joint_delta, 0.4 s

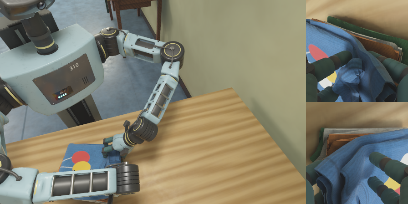R joints 98 17 -112 75 -68 103 12, 444 -134 890, -41 -31 -86, -62 -59 51, 30, tips 19 -23 131, 19 23 131, -19 22 131, -19 -23 131. L joints 93 29 -107 100 -48 56 98, 358 -39 892, -41 -54 -74, 53 51 -67, 13, tips 18 16 129, 19 -14 129, -19 -13 129, -19 14 129. Torso joints 647. Base. Camera 655 -97 1567, -42 43 -80, 71 71 1

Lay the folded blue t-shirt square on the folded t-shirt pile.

R488458506430496503476499t500500500i500501500m500500500r500500500 L494512506468509532467503t500500500i500498501m500498501r500502501 B500500500
